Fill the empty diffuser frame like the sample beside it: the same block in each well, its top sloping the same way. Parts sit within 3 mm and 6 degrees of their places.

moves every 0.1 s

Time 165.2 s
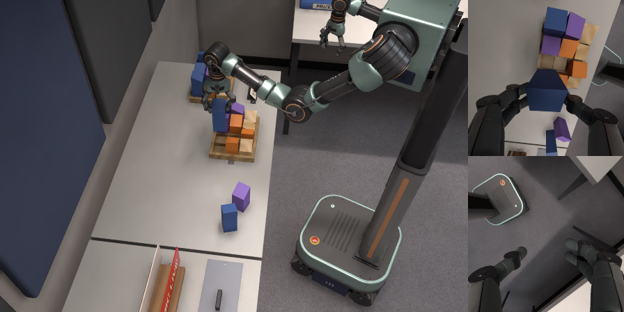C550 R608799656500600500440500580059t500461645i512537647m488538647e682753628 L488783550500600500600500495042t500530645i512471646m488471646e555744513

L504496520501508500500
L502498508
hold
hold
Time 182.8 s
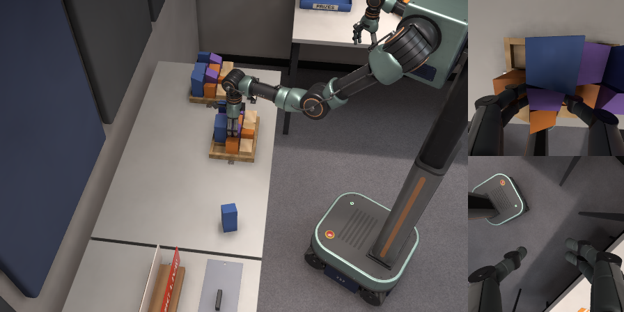C550 R645799663500600500450500587059t500461645i512537647m488538647e714753625 L501817554500600499513501599046t500531645i512468647m488468647e570745516

Lt500508500i500492500m500492500
Lt500511500i500491500m500491500
hold
hold
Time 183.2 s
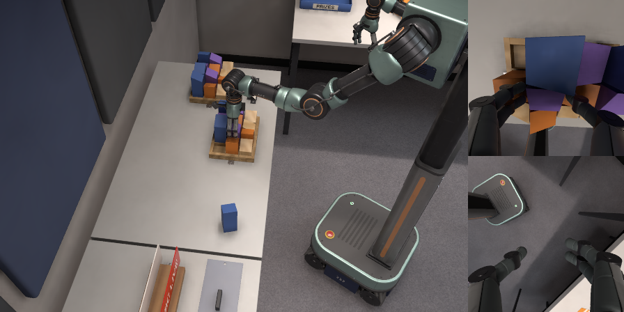C550 R644799663500600500450500587059t500461645i512537647m488538647e714753625 L501817554500600499513501599064t500541645i512460647m488460647e570745516

hold
Lt500502500
hold
L501499500t500502501
Lt500503501
L501495500
L501488500t500503500
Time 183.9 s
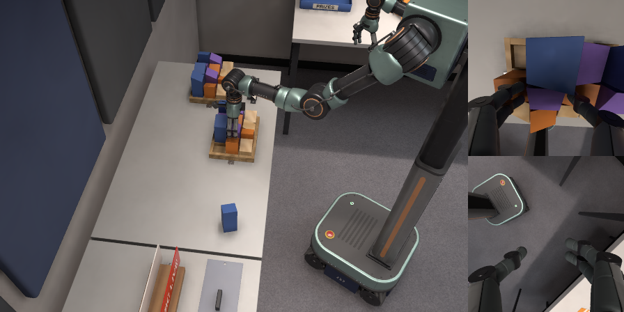C550 R645799663500600500450500587059t500461645i512537647m488538647e714753625 L501816554500600499513501599068t500543646i512458647m488458647e570745516

L501477499t500501500
R501499499 L500464498t500499500
L500462492
L500471483500499500500
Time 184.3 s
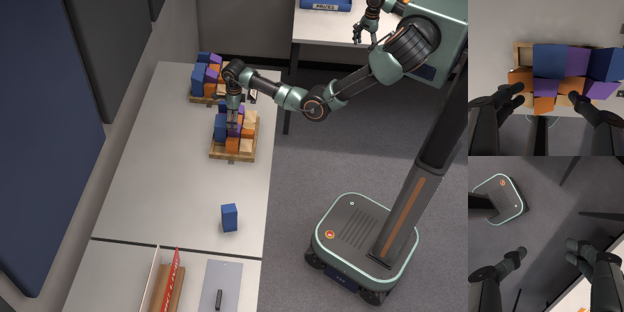C550 R644799663500600500450500587059t500461645i512537647m488538647e714753625 L501804553499600499513501599068t500544646i512458647m488458647e570746513

L500483470500498499500
L499492456500496499500
L498497447500495500500
L498500444500495500500
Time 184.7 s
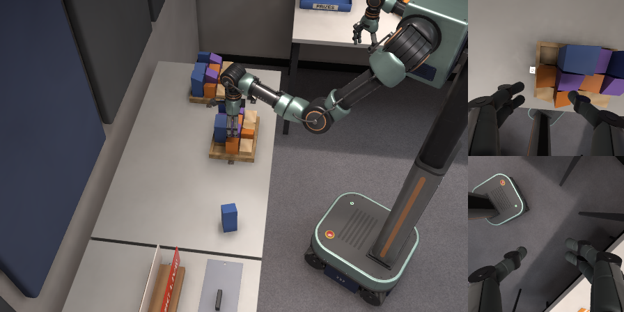C550 R644799663500600500450500587059t500461645i512537647m488538647e714753625 L501799538500600499508501600068t500544646i512458647m488458647e570747499

L498500444500495500500
L498501444500495500500
L498501445500495500500
L499501445500495500500
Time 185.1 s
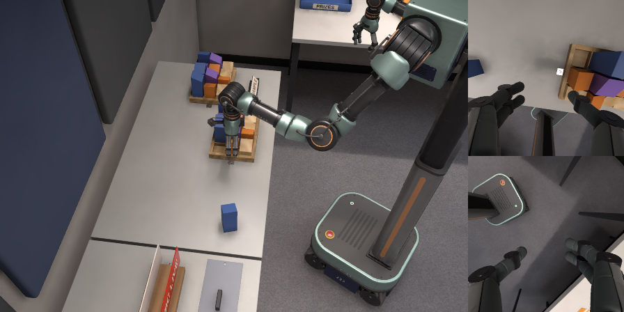C550 R645799663500600500450500587059t500461645i512537647m488538647e714753625 L500800515500600499501501600068t500544646i512458647m488458647e570744478

L499500445500495500500
L498500445501495500500
L498500446501495500500
L499501445500495500500
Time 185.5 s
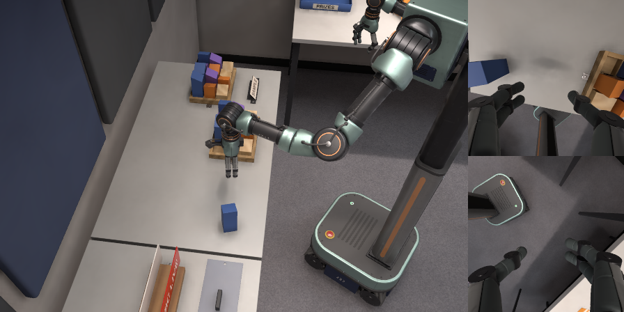C550 R644799662500600500450500587059t500461645i512537647m488538647e714753625 L499801495500600500494500600068t500544646i512458647m488458647e571735459

L499501445500495500500
L499500446500495500500
L499500448500495500500
L499500451500495500500
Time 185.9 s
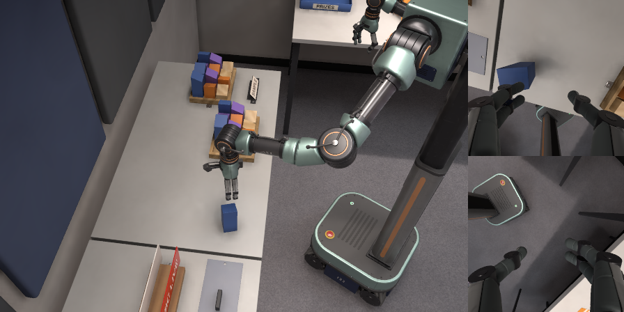C550 R644799662500600500450500587059t500461645i512537647m488538647e714753625 L498801470500600500486500599068t500544646i512458647m488458647e572723447

L499500459500496500500
L500499472
L501499485500499501500
hold
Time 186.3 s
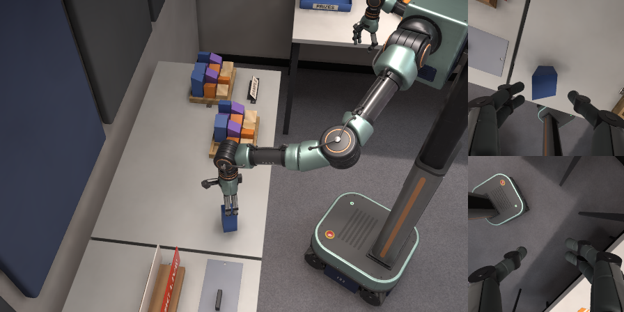C550 R644799662500600500450500587059t500461645i512537647m488538647e714753625 L498802457500600500482500598068t500544646i512458647m488458647e572718443

hold
hold
hold
hold
L502499501
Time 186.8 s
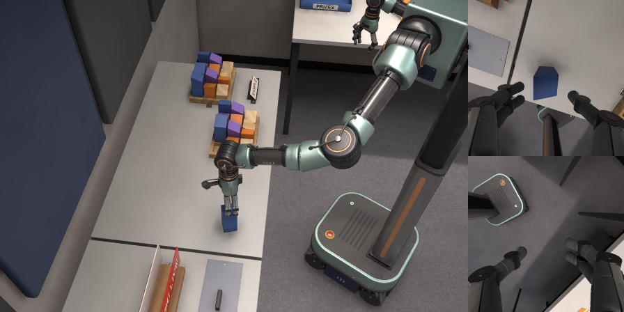C550 R644799662500600500450500587059t500461645i512537647m488538647e714753625 L498802457500600500482500598068t500544646i512458647m488458647e572718443

hold
hold
hold
L502506501t500496500i500505500m500505500
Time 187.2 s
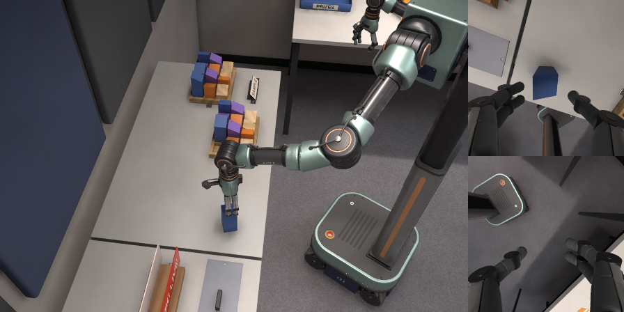C550 R644799662500600500450500587059t500461645i512537647m488538647e714753625 L498802457500600500482500598068t500544646i512458647m488458647e572718443

L502514501500499499500
L502523500t500496500i500505500m500505500
L501527500t500495500i500505500m500505500
L501524500t500495500i500505500m500505500
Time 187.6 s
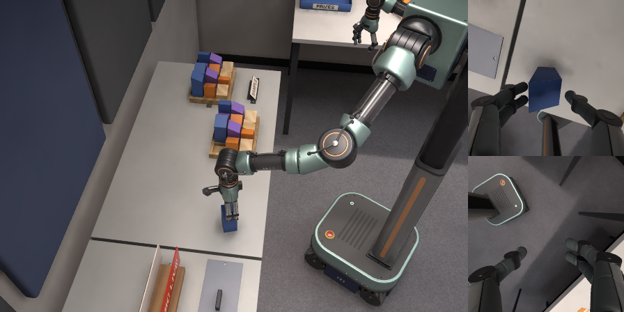C550 R644799662500600500450500587059t500461645i512537647m488538647e714753625 L498812457501600500481500598056t500538646i512465647m488465647e572726449

L501516500t500495500i500505500m500505500
L501507500t500494500i500505500m500505500
Lt500494500i500505500m500505500
Lt500494500i500505500m500505500
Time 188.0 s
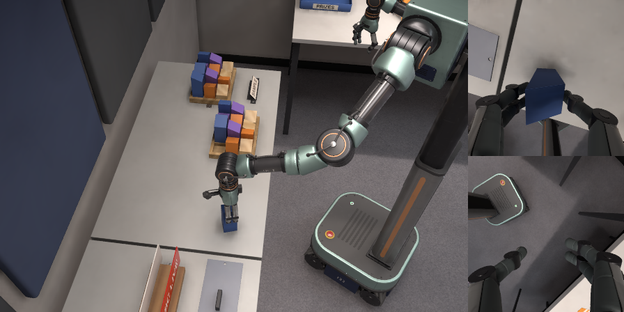C550 R644799662500600500450500587059t500461645i512537647m488538647e714753625 L498815457501600500481500598046t500532646i512469647m488469647e572729452

Lt500498499i500501500m500501500
Lt500489497i500508498m500508498
L501497500t500479493i500516496m500515496
L501490500t500473490i500521494m500521494
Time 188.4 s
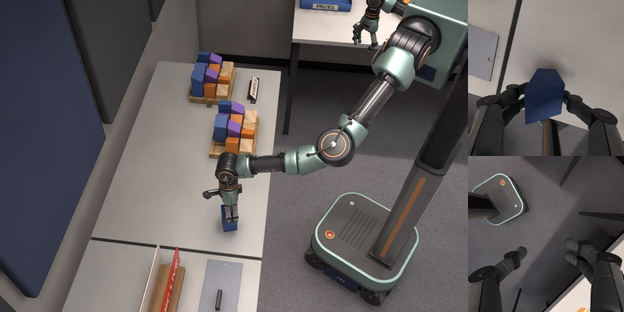C550 R644799662500600500450500587059t500461645i512537647m488538647e714753625 L498815457501600500481500598042t500530645i512470647m488470647e572729452

L501481502500501500500
L501474511500507500500t500474491i500522494m500522494
L499471523500515500500
L497473537500524500500
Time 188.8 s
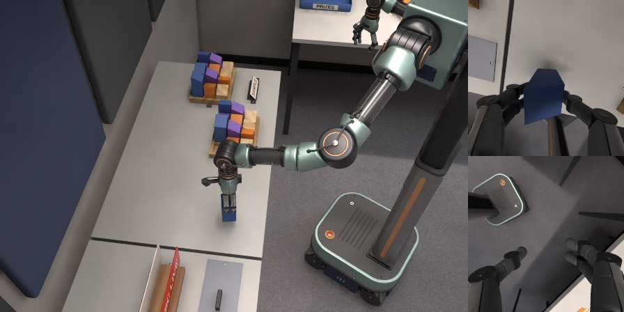C550 R644799662500600501450500587059t500461645i512537647m488538647e714753625 L497805463501600500496500600042t500529645i512471647m488470647e572725448

L495476548500530500500
L495479554500533500500
L495480554500534500500
L495480553500535500500
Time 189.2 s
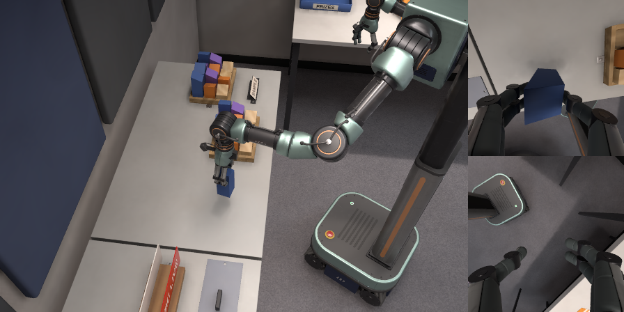C550 R644799663500600500450500587059t500461645i512537647m488538647e714753625 L494797485501600499542500591042t500529645i512471647m488470647e569730456

L495479554501535500500
L495479553501534500500
L495479554500535500500
L495479553500534500500
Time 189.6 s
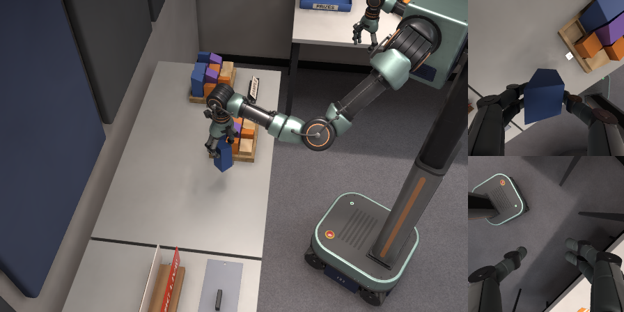C550 R644799662500600501450500587059t500461645i512537647m488538647e714753625 L491789507500600499580500560042t500529645i512471647m488470647e564737473

L495479554500534500500
L495479554500535500500
L495480553500535501500
L496482550500533501500
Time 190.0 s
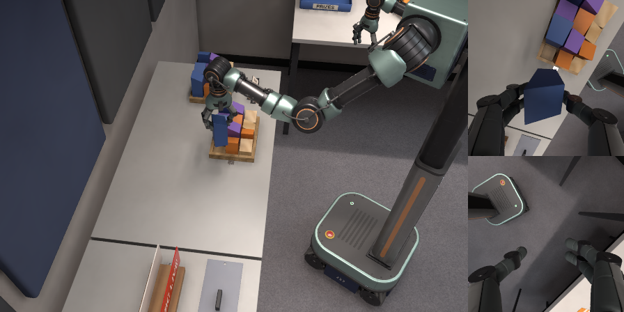C550 R644799663500600500450500587059t500461645i512537647m488538647e714753625 L489782526500600499598500521042t500529645i512471647m488470647e560738493

L496484547500530500500
L497489535500522500500
L499494522501512500500
L500497509501505500500
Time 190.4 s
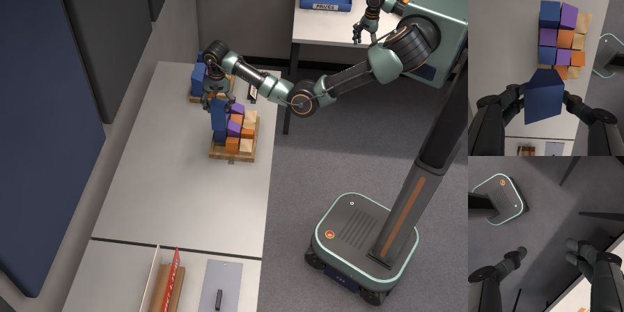C550 R644799663500600500450500587059t500461645i512537647m488538647e714753625 L487778543500600500599500488042t500529645i512471647m488470647e557735507

hold
hold
hold
L501499500
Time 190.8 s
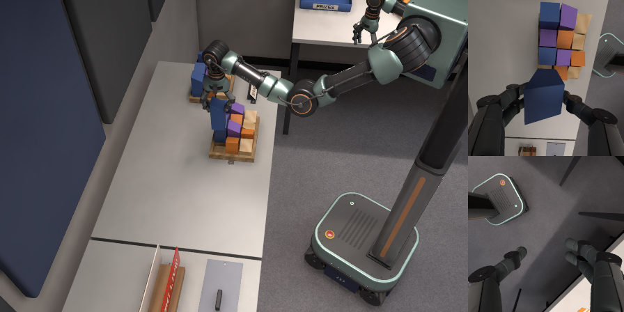C550 R644799662500600500450500587059t500461645i512537647m488538647e714753625 L487778542500600500599500488042t500529645i512471647m488470647e557735508

hold
L502501499500500501500
L502505498500501502500
L502515497
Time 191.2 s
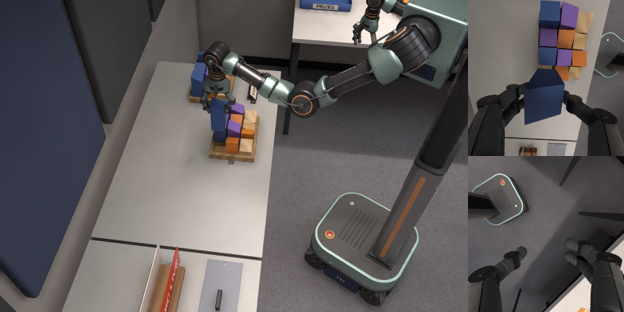C550 R644799663500600500450500587059t500461645i512537647m488538647e714753625 L487780542498600500599502487042t500529645i512471647m488470647e558736507

L502527498500500501500
L502535499
L501538500
L501538500
